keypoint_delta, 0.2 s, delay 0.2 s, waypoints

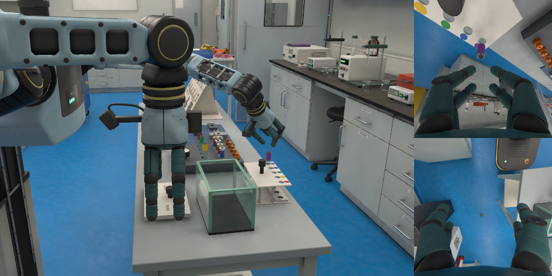R -60 262 532, 0 100 0, -6 0 100, 112, tips 19 -66 131, 19 66 131, -19 66 131, -19 -66 131. L 205 395 1178, 41 81 43, -74 3 67, 24, tips 19 20 131, 19 -20 131, -19 -20 131, -19 20 131. Base. Camera 540, 0 32 95, 100 0 0

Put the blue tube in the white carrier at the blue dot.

R499500501501499499501499499 L471473532504501497497501502t500500500i500500500m500500500 B500499500
